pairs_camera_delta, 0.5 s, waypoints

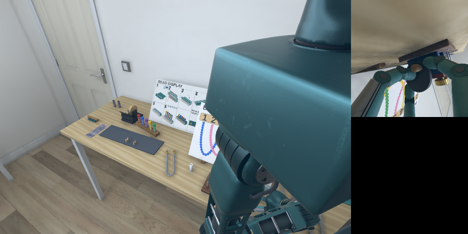R 323 326 752, -47 5 88, -79 -46 -40, 33, tips 0 3 146, 30 17 152, -32 18 152. Base. Camera 738, -3 -83 -56

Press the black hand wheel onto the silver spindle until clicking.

position x=+3 y=+1 z=-2 rotation rx=+0.0 ry=+0.0 rz=-0.1 grip=-15 thumb thumb_x=+0 thumb_y=+3 thumb_z=-1 index index_x=-24 index_y=-8 index_z=-8 middle middle_x=+24 middle_y=-6 middle_z=-8 | base forward=+0 left=+0 turn_left=+0.0
